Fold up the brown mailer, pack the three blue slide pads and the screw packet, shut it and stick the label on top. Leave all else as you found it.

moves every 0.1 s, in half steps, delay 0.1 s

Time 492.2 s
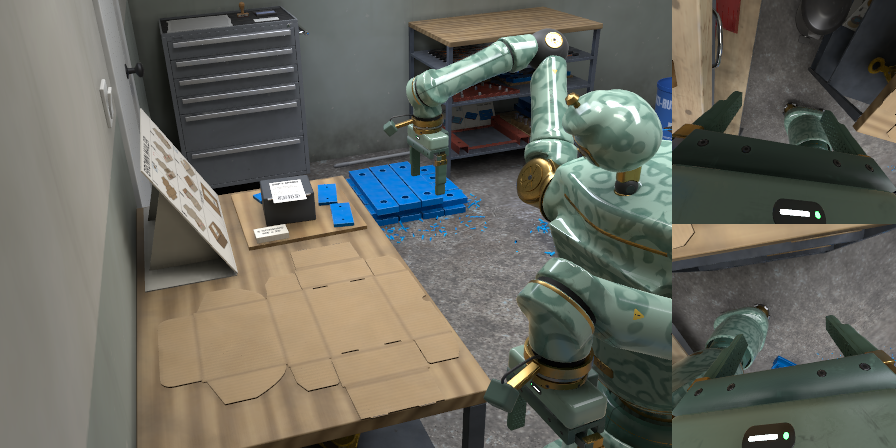C527 R540654604500600501466499594110e609586623 L549648391501600500465500593110e617614390

hold
R503494500 L501494502
R503484500e503488503 L504482502e504482505
R504472502e502472506 L504470502e507466508
R505462503500500503500e504460507 L504458502500500503500e506456513
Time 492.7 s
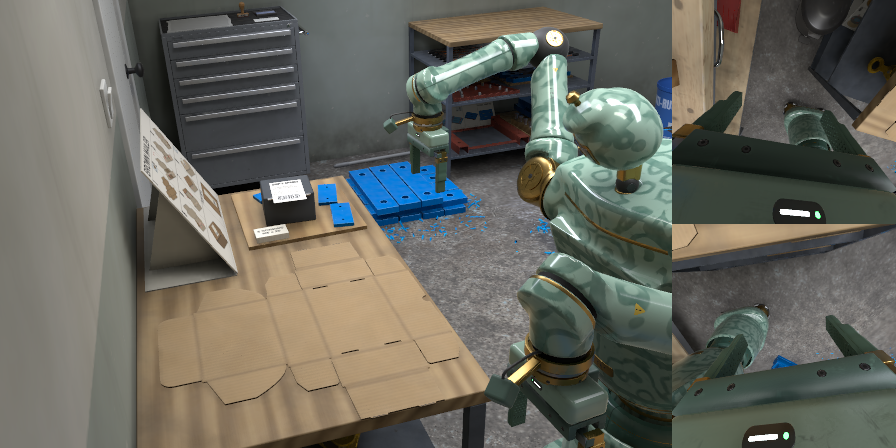C527 R541650604500600501466499594110e609583624 L549644391501600500464500593110e618610391

R504454502e502456506 L504450502e505452515
R502448499e501454504 L503446500e502450517
R500452500e498456504 L500454500e500454516
R501458502e498458507 L500458500e500458513
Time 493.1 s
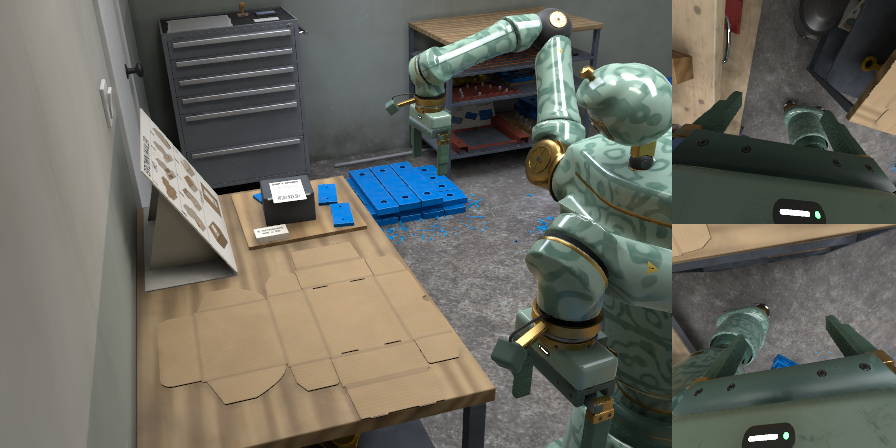C527 R541641604499600501466499594110e610575624 L549634391500600500464499593110e619602393

R501460502e498458507 L501460502e500458513
R500460500e497458505 L501458502e500458513
R500458500e498458507 L500458500e499458514
R500458500e498458507 L500458500e499460514
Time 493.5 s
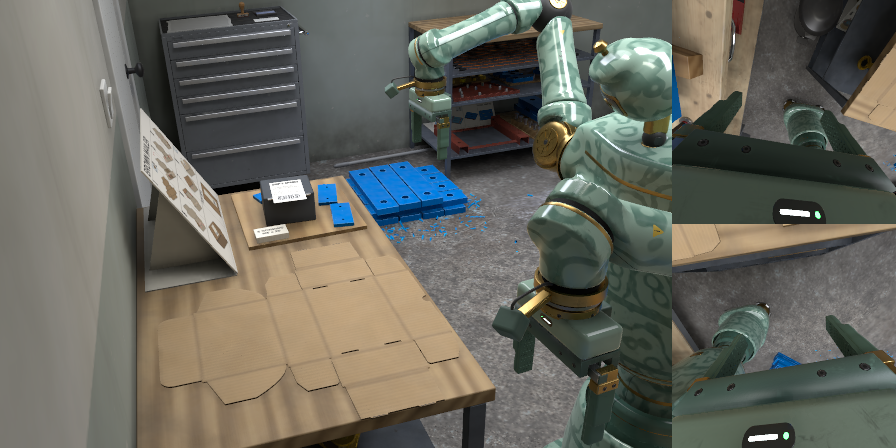C527 R541632604499600501466499594110e610566626 L549625391500600500464500593110e619592397

R500458500e498458507 L500460500e499460514
R502462499e497460508 L500462500e498462513
R500458500e498458507 L500458500e499460514
R500458500e497458505 L500460500e496460514
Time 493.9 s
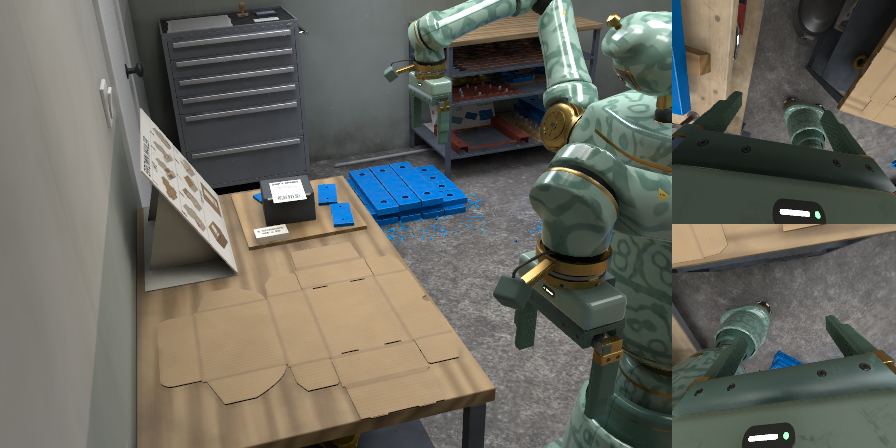C527 R541623604499600501466499594110e609556627 L549617391500600500464500593110e618583400

R500460500499500498500e495460507 L500460500e496462514
R500462500e495462507 L500462500e493464514
R500468500e494464508 L500472500499500498500e495470512
R499480498e492472509 L499482498e495478507
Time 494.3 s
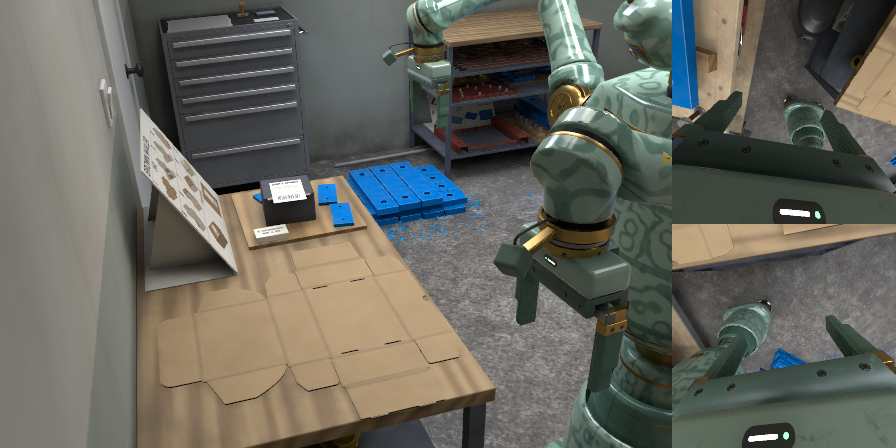C527 R541614604500600500466500594110e608547628 L549608391500600500464500593110e617575403

R499492498e494488505 L497494500500500500500
hold
hold
hold
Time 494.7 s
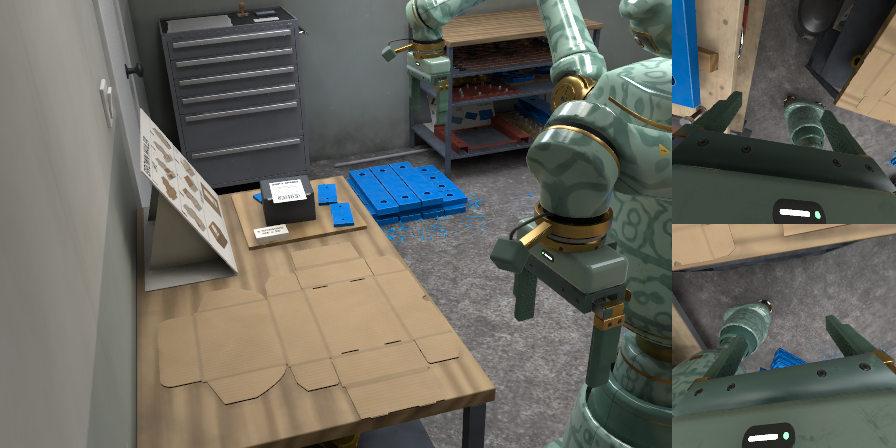C527 R540613603500600500466500594110e607544630 L548608391501600500464500593110e616572404

hold
R501498502
R501500502500502500500
R501504504497504500500
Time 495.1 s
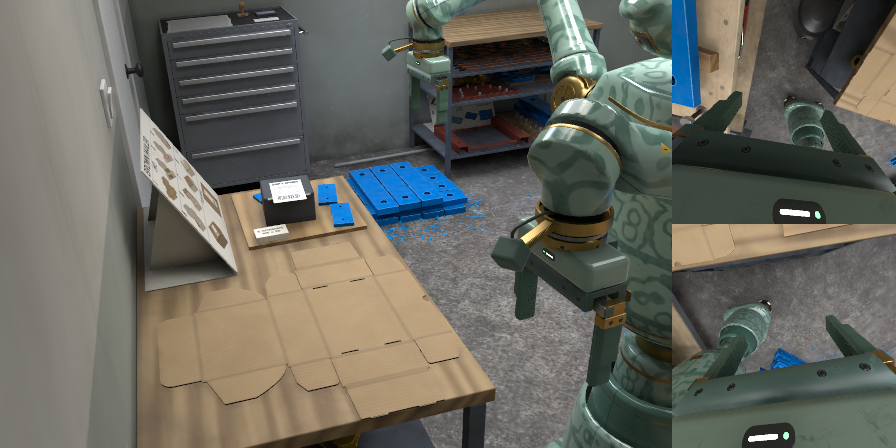C527 R540613604500600500466500594110e607544630 L549607391500600500464500593110e616572404

R504510507492508499500e504524526
R505518509486514499500e505540540
R503528510482516497500e505548546
R504536505477518498500e503560550
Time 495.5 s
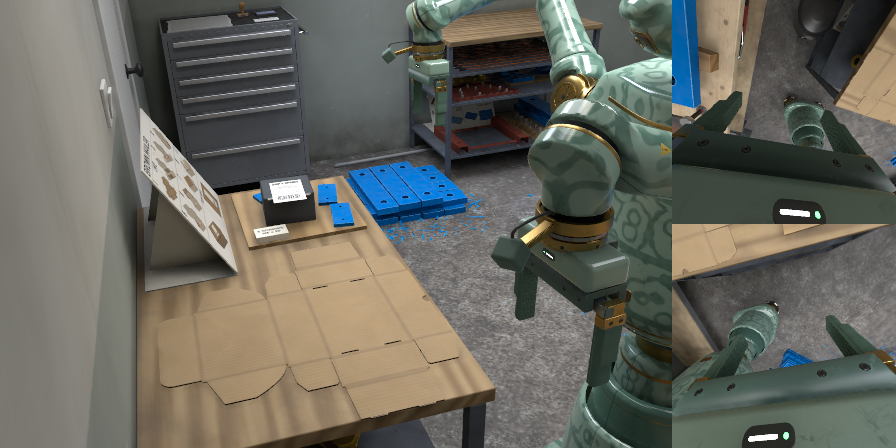C527 R541616605500600492474507596110e607549634 L549607391500600500464500593110e616572404

R505542496475520495500e499574554
R503550485472518492500e489588552
R497556469470516489500e478598548
R494558450470514486500e464606538
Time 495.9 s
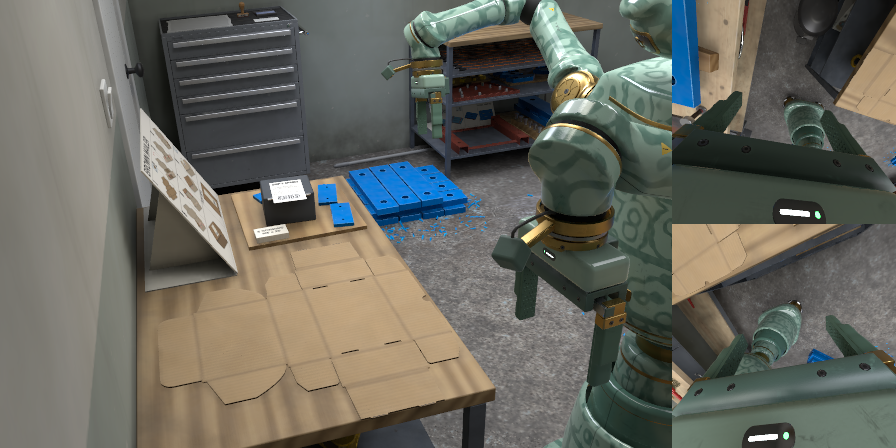C527 R541627603502596472488528595110e607565646 L549607391500600500464500593110e616572404

R495556430473508484500e450610527
R495552412476502484500e437606512
R496544390479496484500e418598494
R498532378484490485500e404584477
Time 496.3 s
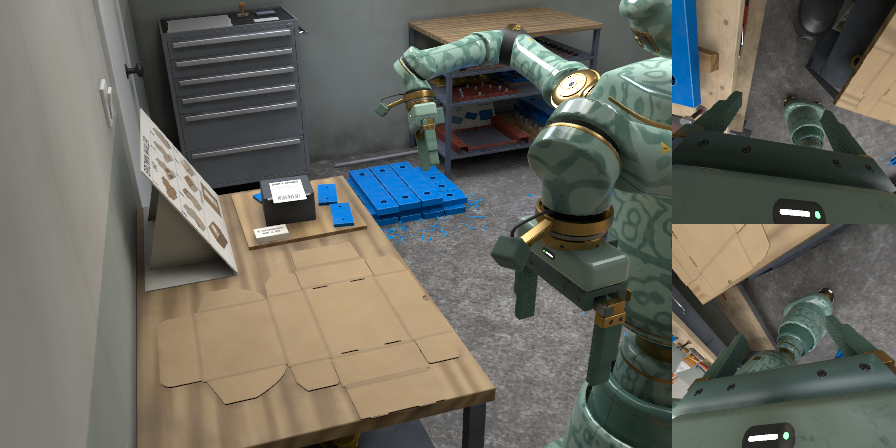C527 R540639586511587453497548588110e596589652 L549607391500600500464500593110e616572404

R504520373492486488500e397570459
R513510370499482490500e394548444
R520502372506480495500e392522426
R523496380513480502500e397498417
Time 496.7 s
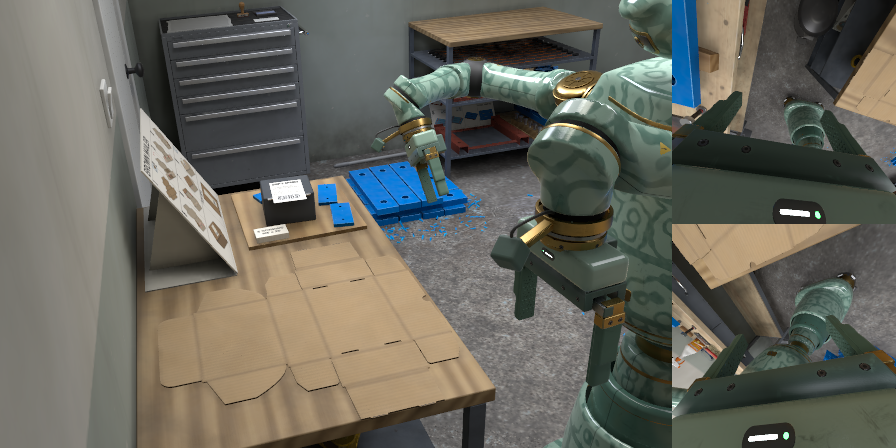C527 R541644557525584452492552585110e574604643 L549607391500600500464500593110e616572404

R526494396518480506500e409478412
R527492411522482510500e421462407
R525490428524484516500e437448412
R523492444525488520500e451442413
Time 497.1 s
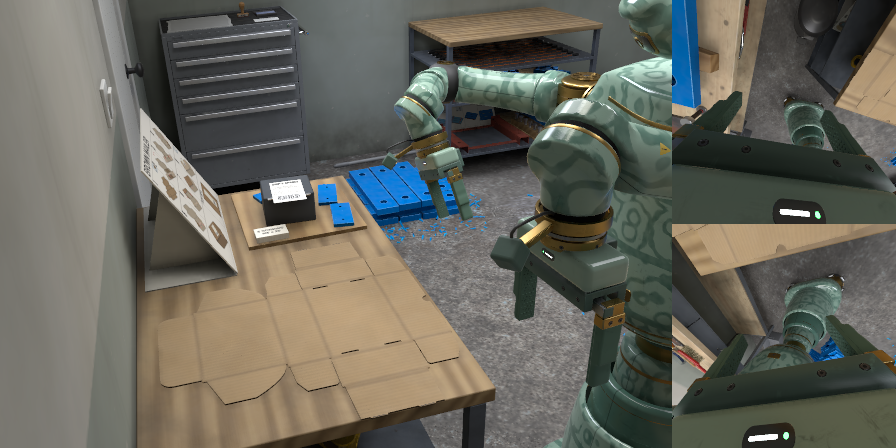C527 R546643535527591469477537590110e553600624 L549607391500600500464500593110e616572404

R516494454525492523500e465438419
R511496467522494523500e479434426
R506496479521496521500e488440437
R501496486517498520500e496450446
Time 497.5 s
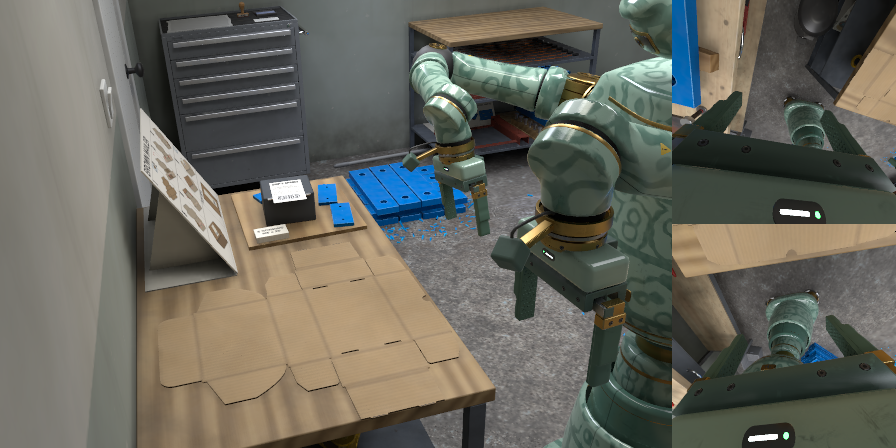C527 R549642525511599491466512593110e544583602 L549607391500600500464500593110e616572404

R499496490514498517500e499458456
R499496496510498512500e502468472
R499496498507500508500
hold
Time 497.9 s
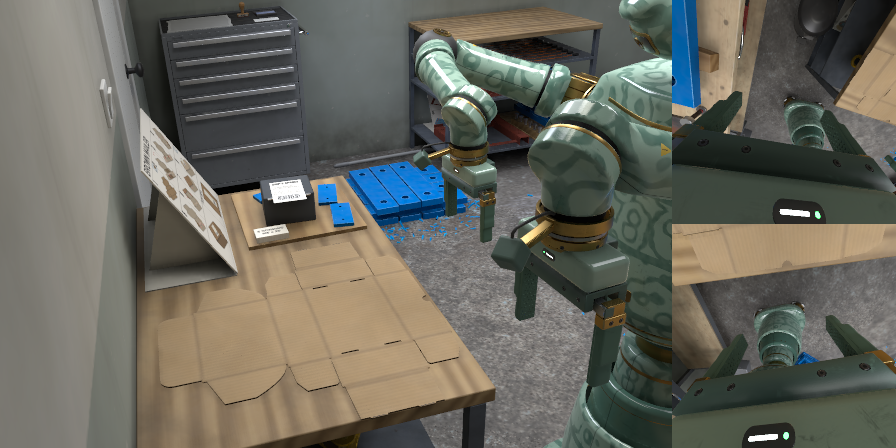C527 R548641524501600499465501594110e544577596 L549607391500600500464500593110e616572404

hold
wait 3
R503498500
hold
hold
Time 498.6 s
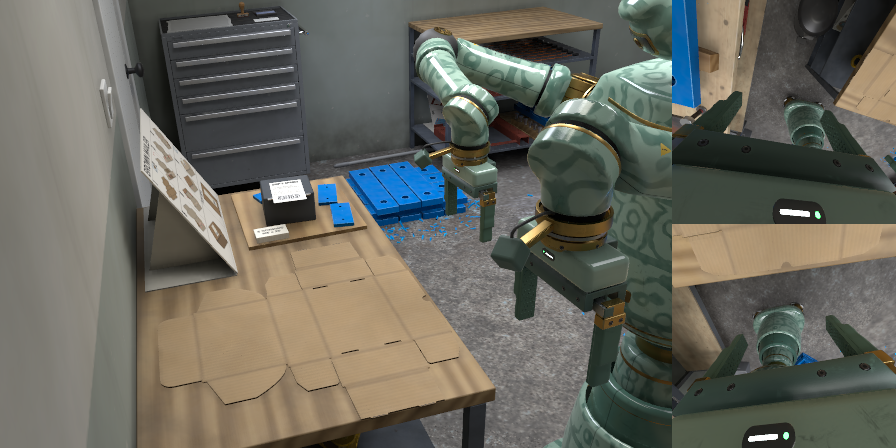C527 R548641524501600500465500594110e544576595 L549607391500600500464500593110e616572404

R501500502500498503460 L500520537500500500480
R501500502500498503460 L500542574500500503500
R501500502501500502460 L500548589
R503498500500500500460 L499548588500500503500
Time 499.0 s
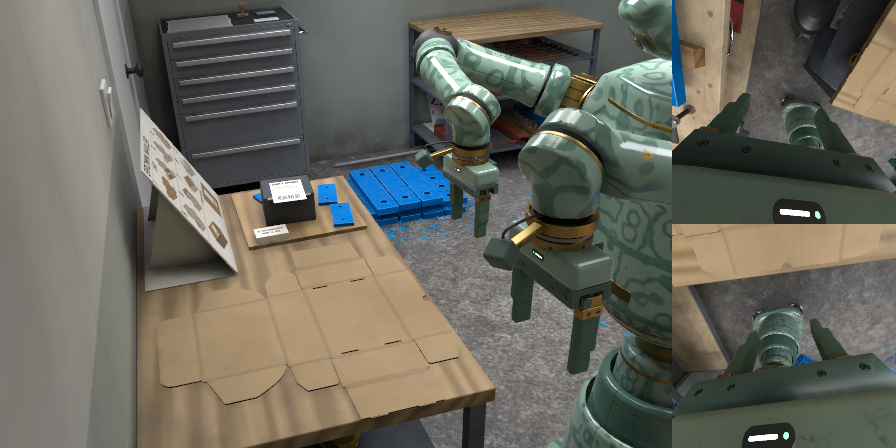C527 R548641524500600500464500593056e544576595 L548613401499600499464500593090e619574402

R503498500500500500460 L497550589500500503500
R501500502500500500470 L499548588
L499548588501500502500
L499550591501500504500
